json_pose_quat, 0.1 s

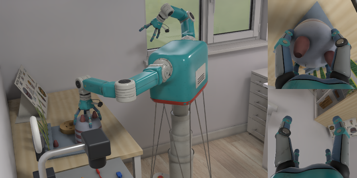R 329 -277 434, 64 1 -76, 53 72 46, 126, tips 0 -73 123, 72 0 123, 0 72 123, -72 0 123. L 328 525 135, 1 0 -100, -72 69 0, 121, tips 0 67 124, 66 0 124, 0 -67 124, -68 0 124. Base. Camera -674 1853 920, 44 -82 -35, -89 -46 -5
{"right": {"position": [0.329, -0.277, 0.434], "rotation": [0.316, 0.352, 0.871, 0.134], "gripper": 0.126, "thumb": [0.000, -0.073, 0.123], "index": [0.072, 0.000, 0.123], "middle": [0.000, 0.072, 0.123], "ring": [-0.072, 0.000, 0.123]}, "left": {"position": [0.328, 0.525, 0.135], "rotation": [0.004, -0.391, 0.920, 0.001], "gripper": 0.121, "thumb": [0.000, 0.067, 0.124], "index": [0.066, 0.000, 0.124], "middle": [0.000, -0.067, 0.124], "ring": [-0.068, 0.000, 0.124]}, "base": [0.000, 0.000, 0.000]}

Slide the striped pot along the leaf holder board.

{"right": {"position": [0.329, -0.278, 0.434], "rotation": [0.316, 0.352, 0.871, 0.135]}, "left": {"position": [0.326, 0.522, 0.132], "gripper": 0.106, "thumb": [0.000, 0.026, 0.123], "index": [0.007, 0.000, 0.117], "middle": [0.000, -0.007, 0.118], "ring": [-0.008, 0.000, 0.118]}}
